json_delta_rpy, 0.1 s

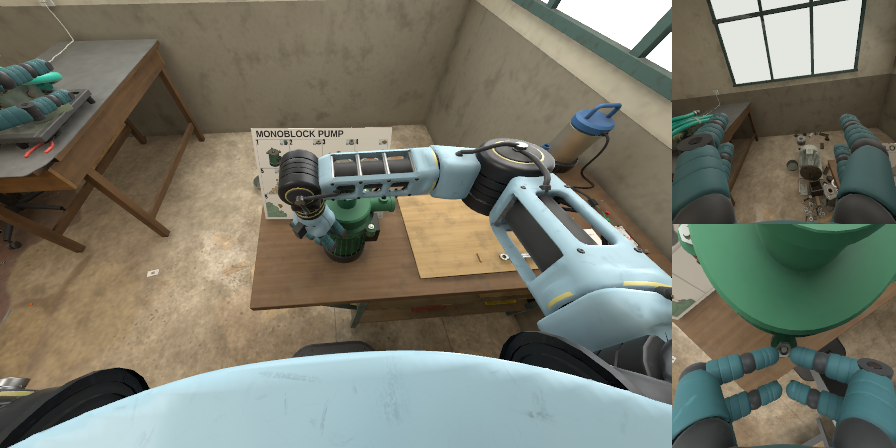R 393 14 196, 9 -9 -99, -62 -79 2, 8, tips 19 -12 109, 19 13 109, -19 10 108, -19 -10 107. L 477 426 527, 100 4 -7, 3 -99 -14, 112, tips 19 66 131, 19 -66 131, -19 -66 131, -19 66 131. Base. Camera 122 -3 675, 53 -4 -84, -8 -100 0

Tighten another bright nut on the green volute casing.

{"right": {"position": {"x": -0.7, "y": -0.5, "z": 0.1}, "rotation": {"roll": 0.1, "pitch": 0.3, "yaw": 1.7}, "grip": 0.00, "ring": {"ring_x": 0.0, "ring_y": -1.2, "ring_z": 0.3}}}
